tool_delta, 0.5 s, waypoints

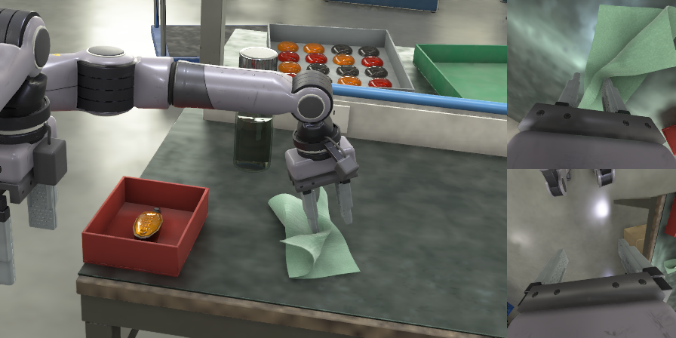R -206 463 720, 0 100 0, 18 0 98, 94. L 154 651 1122, 23 97 5, -95 23 -21, 42. Camera 1441, 3 45 89, 100 -6 0

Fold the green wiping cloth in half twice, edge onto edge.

R500500500 L501481499511500500500
